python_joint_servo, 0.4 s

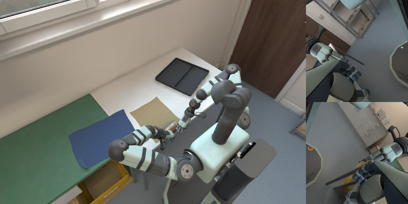R joints 124 42 48 138 24 -8 -96, 302 -67 819, 1 0 -100, -13 99 0, 29, tips 13 18 104, 18 60 105, 3 61 105, -10 62 102. L joints 124 43 49 139 25 -9 -96, 298 69 819, 0 0 -100, 15 99 0, 32, tips 13 -17 104, 17 -62 105, 3 -62 105, -11 -62 102. Torso joints 615. Base. Camera -92 504 1875, 51 -41 -76, -63 -78 -1
right.servo_j([2.167, 0.736, 0.836, 2.417, 0.411, -0.142, -1.669])
right.gripper.move(0.029)
right.move_thumb(0.013, 0.018, 0.104)
right.move_index(0.018, 0.060, 0.105)
right.move_middle(0.003, 0.061, 0.105)
right.move_ring(-0.010, 0.062, 0.102)
left.servo_j([2.161, 0.751, 0.848, 2.422, 0.428, -0.162, -1.683])
left.gripper.move(0.032)
left.move_thumb(0.013, -0.017, 0.104)
left.move_index(0.017, -0.062, 0.105)
left.move_middle(0.003, -0.062, 0.105)
left.move_ring(-0.011, -0.062, 0.102)
torso.move(0.615)
base.move(0.000, 0.000, 0.000)

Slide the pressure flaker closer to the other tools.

right.servo_j([2.086, 0.717, 0.825, 2.347, 0.398, -0.127, -1.738])
right.gripper.move(0.032)
right.move_thumb(0.013, 0.017, 0.104)
right.move_index(0.017, 0.061, 0.105)
right.move_middle(0.003, 0.062, 0.105)
left.servo_j([2.076, 0.735, 0.843, 2.352, 0.421, -0.146, -1.753])
torso.move(0.613)
